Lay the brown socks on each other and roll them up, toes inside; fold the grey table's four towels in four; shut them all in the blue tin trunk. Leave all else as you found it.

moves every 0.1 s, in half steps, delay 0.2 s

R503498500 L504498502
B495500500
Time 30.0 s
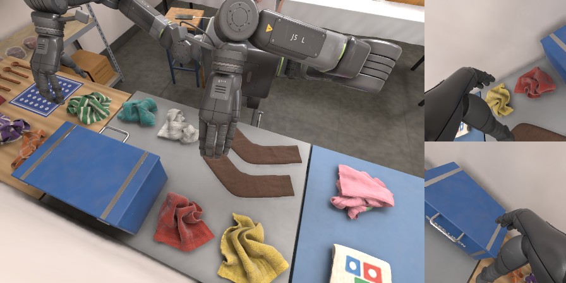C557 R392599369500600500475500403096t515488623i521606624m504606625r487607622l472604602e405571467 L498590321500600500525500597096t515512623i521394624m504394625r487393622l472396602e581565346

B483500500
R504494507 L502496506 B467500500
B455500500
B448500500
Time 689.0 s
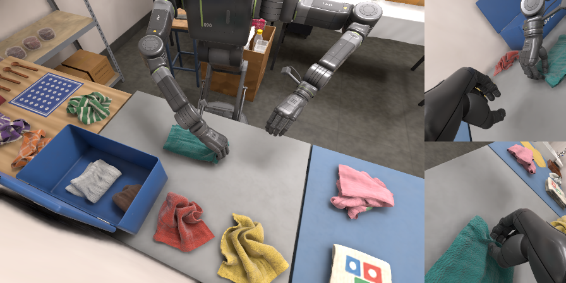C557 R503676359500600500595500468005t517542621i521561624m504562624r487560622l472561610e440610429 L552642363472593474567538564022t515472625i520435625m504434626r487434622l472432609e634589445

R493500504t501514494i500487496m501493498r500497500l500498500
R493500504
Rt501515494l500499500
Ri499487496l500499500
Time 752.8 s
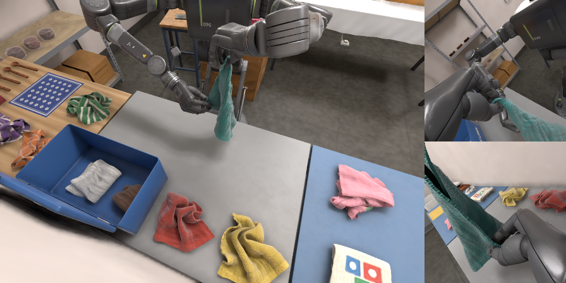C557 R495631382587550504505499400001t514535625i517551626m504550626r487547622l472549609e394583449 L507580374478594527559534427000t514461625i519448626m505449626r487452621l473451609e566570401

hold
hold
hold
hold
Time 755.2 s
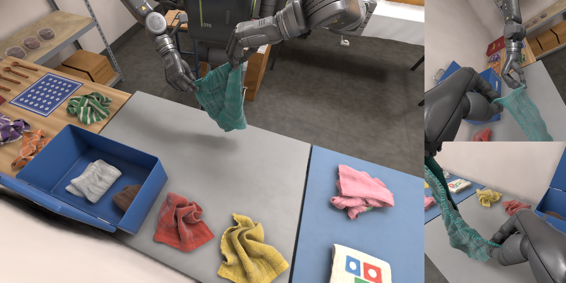C557 R482616389558581493494495400001t514536625i517551626m504551626r487547622l472549609e408536464 L515581375473596507596528493000t514461625i519448626m505449626r487452621l473451609e605571415

R486482512500504518500e539458524 L508512506500470497500
R486484512499504517500e541462523 L505514506500468497500
R486486512497506518500e541464523 L505516506500468497500
R489484512497506518500e540466521 L505514506499468496500
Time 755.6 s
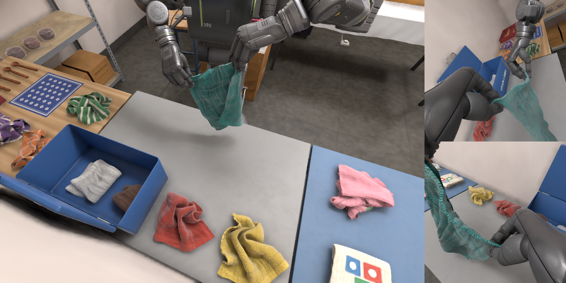C557 R479613391548587491491494401001t514536625i517551626m504551626r487547622l472549609e414529468 L517583375474596502596526511000t514461625i519448626m505449626r487452621l473451609e610571419

R489484512499506517500e540470521 L505518506499468496500
R488486510499504517500e537474521 L504518507500468497500
R486488512499504517500e533478519 L504520507500470497500
R488488510499504517500e528480518 L504520507499470496500
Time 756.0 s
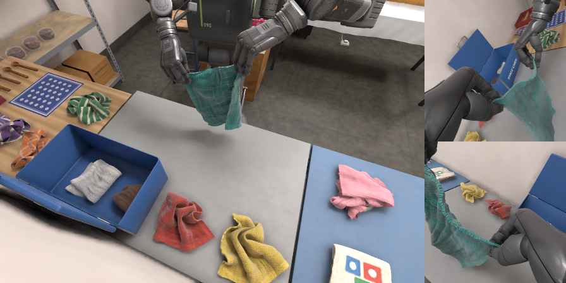C557 R477611393537592488488491401001t514536625i517551626m504551626r487547622l472549609e422522472 L519587376476597496592524532000t514461625i519448626m505449626r487452621l473451609e614570423

R488490510499504517500e526484515 L504522507499468496500
R488492510499506517500e522488513 L504524507500468497500
R489490512499506517500e519488513 L502524506500468497500e505488512
R488490510499504517500e515490511 L502526506502468496500
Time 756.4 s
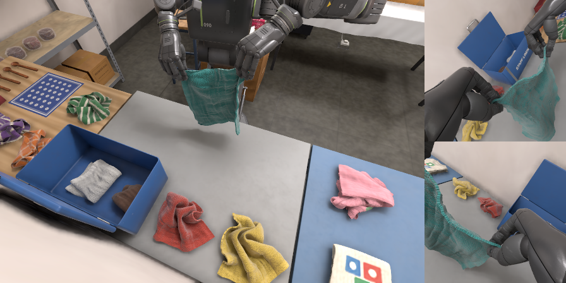C557 R474609394525596486486489402001t514536625i517552626m504551626r487547622l472549609e427518476 L520592377480598491583521552000t514461625i519448626m505449626r487452621l473451609e617569427

R488490510499504517500e513492510 L501526507502468496500
R488492510499506517500e512494508 L501530507500468494500
R488492510499506517500e511496506 L502530506499470496500
R489492509499504517500e508496503 L502528506500472497500
